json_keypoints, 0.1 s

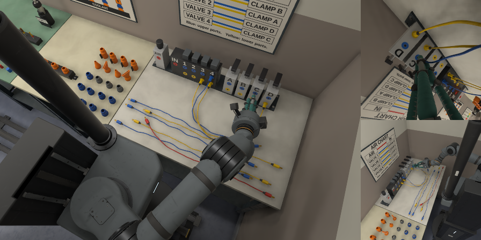R 331 610 99, -7 91 -41, 3 -41 -91, 15. Base. Camera 304 59 979, -22 35 -91, 90 43 -5
{"arm": {"points": [339.0, 501.1, 147.9, 330.0, 617.3, 114.5, 331.1, 603.1, 82.8]}, "base": [0.0, 0.0, 0.000]}

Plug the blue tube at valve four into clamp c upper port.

{"arm": {"points": [338.2, 507.4, 148.3, 330.9, 620.9, 108.8, 331.5, 612.9, 90.5]}}
